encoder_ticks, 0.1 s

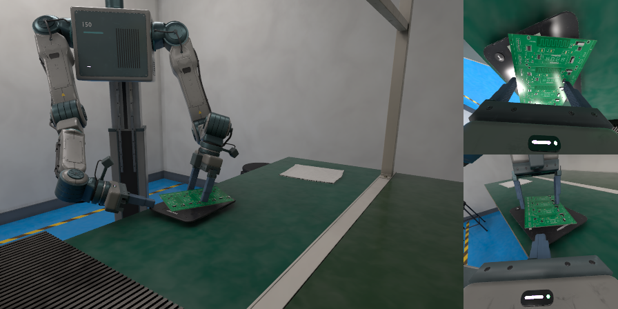R joints 37 -17 30 58 -80 70, 593 162 32, -20 91 -35, 98 22 0, 0. L joints 14 16 89 33 -97 -68, 565 299 48, 10 -30 -95, 94 33 0, 98. Torso joints 812. Camera 1477 252 353, -97 16 -20, 16 99 1
2464,1858,2386,2703,1140,2844,0,2211,2229,3058,2425,947,1274,98,812

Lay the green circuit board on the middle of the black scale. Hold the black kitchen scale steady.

2465,1859,2380,2700,1143,2843,0,2212,2229,3057,2425,947,1273,95,812
